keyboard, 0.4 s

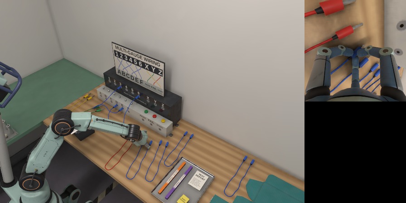R -80 1181 1006, 19 86 47, 96 -26 9, 12, tips 0 -14 132, 12 7 130, -11 8 132. Base. Camera 1186, -2 65 76, 100 3 0

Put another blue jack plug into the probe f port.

> a5 r29 w1 i1 x12 thumb 0 1 -1 middle 0 -2 -1
